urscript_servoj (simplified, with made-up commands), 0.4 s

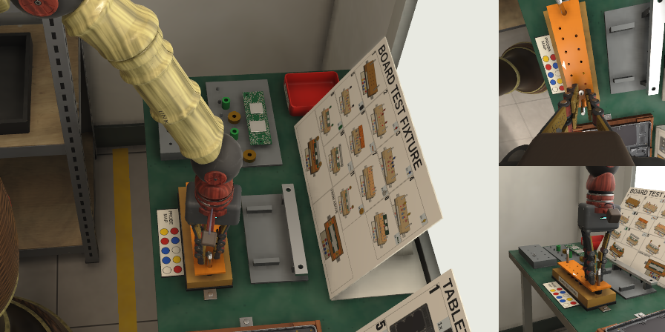R joints 39 24 40 90 0 27 -90, 443 -337 73, -1 1 -100, 77 -63 -1, 14. Torso joints 265. Camera -51 -949 1386, 41 44 -80, 79 -61 7
servoj([0.6866, 0.4170, 0.6915, 1.5686, 0.0008, 0.4719, -1.5733])
rq_move(228)
set_torso([0.265])

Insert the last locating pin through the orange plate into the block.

servoj([0.6840, 0.3205, 0.6525, 1.6157, 0.0012, 0.5590, -1.5709])
